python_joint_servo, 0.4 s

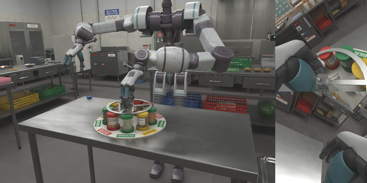R joints 42 85 -37 123 50 -64 60, 578 -462 246, 1 0 -100, 97 -26 1, 75, tips 21 10 153, 30 106 155, 6 105 154. L joints 69 27 -72 100 23 -79 67, 721 -27 115, 5 0 -100, -100 4 -5, 28, tips 21 -34 153, 29 -81 154, 5 -83 155. Torso joints 539. Base. Camera 1666 423 445, -89 -37 -25, -38 92 -3
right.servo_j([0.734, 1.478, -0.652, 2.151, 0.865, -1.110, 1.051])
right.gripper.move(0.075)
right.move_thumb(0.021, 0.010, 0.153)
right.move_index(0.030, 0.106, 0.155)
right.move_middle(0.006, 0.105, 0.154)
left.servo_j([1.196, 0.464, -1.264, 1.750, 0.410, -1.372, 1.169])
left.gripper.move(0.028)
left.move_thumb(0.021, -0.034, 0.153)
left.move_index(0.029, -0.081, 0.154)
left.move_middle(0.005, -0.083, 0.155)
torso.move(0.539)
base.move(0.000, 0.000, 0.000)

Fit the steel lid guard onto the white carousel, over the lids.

right.servo_j([0.734, 1.489, -0.648, 2.163, 0.865, -1.122, 1.074])
right.gripper.move(0.071)
right.move_thumb(0.021, 0.013, 0.153)
right.move_index(0.030, 0.105, 0.155)
right.move_middle(0.005, 0.105, 0.154)
left.servo_j([1.195, 0.464, -1.264, 1.749, 0.411, -1.372, 1.169])
left.gripper.move(0.014)
left.move_thumb(0.021, -0.042, 0.151)
left.move_index(0.029, -0.075, 0.153)
left.move_middle(0.006, -0.078, 0.153)
